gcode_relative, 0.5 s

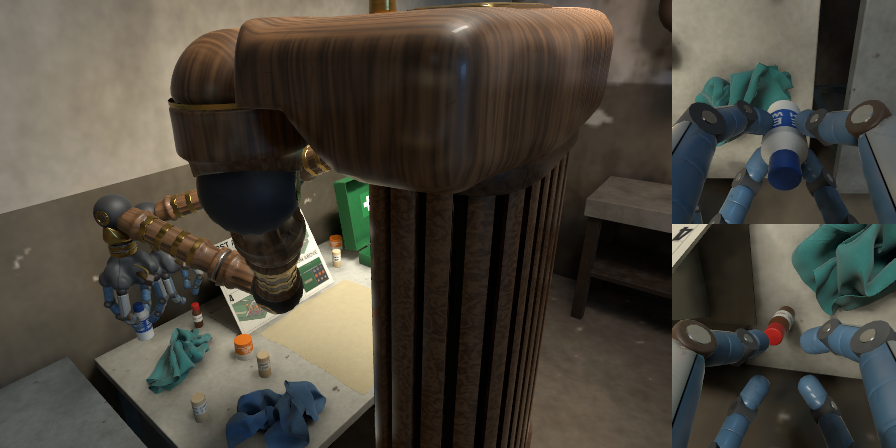R 810 -83 944, -3 -21 -98, 78 61 -15, 45, tips 0 -32 179, 33 0 179, 0 33 179, -33 0 179. L 658 141 1039, 0 0 -100, -62 78 0, 33, tips 0 27 179, 27 0 179, 0 -26 179, -27 0 178. Base. Camera -322 611 1678, 55 -73 -40, -81 -59 -5

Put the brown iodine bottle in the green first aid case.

T1 G91 G1 X-1.8 Y-15.5 Z-44.1 A0.0 B0.0 C0.0 S31.0
T1 M100 (thumb) 0.0 5.6 -3.1
T1 M100 (index) -8.1 0.0 -3.8
T1 M100 (middle) 0.0 -8.1 -3.8
T1 M100 (ring) 8.4 0.0 -3.8
T2 G91 G1 X0.0 Y0.0 Z0.0 A0.0 B0.0 C0.0 S18.5
